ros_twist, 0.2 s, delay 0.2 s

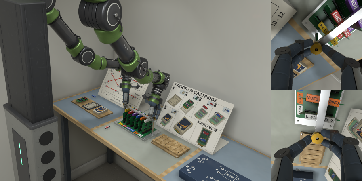R 568 -115 927, 1 0 -100, 97 23 0, 17, tips 0 -18 146, 12 17 147, -12 16 146. L 575 129 927, 0 0 -100, -73 -69 0, 19, tips 0 20 146, 12 -16 147, -12 -17 147. Base. Camera -590 -1047 1754, 67 62 -41, 70 -71 5

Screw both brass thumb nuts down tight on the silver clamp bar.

right_twist: {linear: {x: -0.001, y: -0.002, z: 0.001}, angular: {x: 0.02, y: -0.03, z: -1.02}}
right_gripper: {position: 0.000}
right_thumb: {thumb_x: 0.000, thumb_y: -0.008, thumb_z: 0.007}
right_index: {index_x: 0.000, index_y: 0.007, index_z: 0.003}
right_middle: {middle_x: 0.000, middle_y: 0.005, middle_z: 0.003}
left_twist: {linear: {x: 0.000, y: -0.002, z: -0.001}, angular: {x: -0.02, y: -0.01, z: -1.03}}
left_gripper: {position: 0.000}
left_thumb: {thumb_x: 0.000, thumb_y: -0.053, thumb_z: -0.033}
left_index: {index_x: 0.000, index_y: 0.042, index_z: -0.017}
left_middle: {middle_x: 0.000, middle_y: 0.047, middle_z: -0.023}
cmd_vel: {linear: {x: 0.000, y: 0.000}, angular: {z: 0.00}}
